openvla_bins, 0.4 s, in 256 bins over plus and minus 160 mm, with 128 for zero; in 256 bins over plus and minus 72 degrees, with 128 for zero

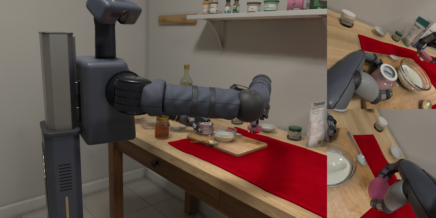R 379 73 1337, -2 97 23, 30 -22 93, 49, tips 15 12 125, 24 75 125, 5 76 125, -10 41 57, -21 40 52. L 194 92 1468, 55 59 -60, -79 12 -60, 52, tips 15 -13 124, 24 -79 125, 6 -82 126, -10 -43 56, -22 -42 51. Base. Camera 1230, 2 -97 -23

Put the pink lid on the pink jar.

83 107 150 129 91 119 91 128 128 128 128 128 128 128 128 128 127 129 127 128 129 127 128 128 128 128 128 128 100 128 128 128 128 128 128 128 128 128 128 128 128 128 128 128 128 128 128
